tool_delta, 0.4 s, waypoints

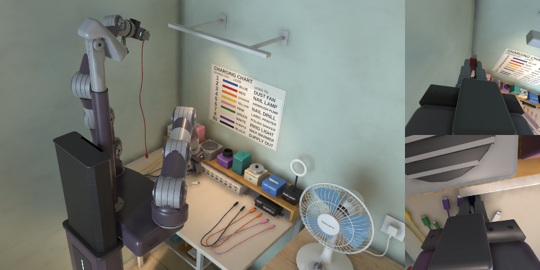R 19 1122 1563, 17 97 18, 72 0 -69, 15. L -226 480 1618, 39 42 82, 87 10 -47, 15. Base. Camera 1154, 2 51 86, 100 -4 0

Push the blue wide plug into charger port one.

R501500500500500500515 L500500500500500500485
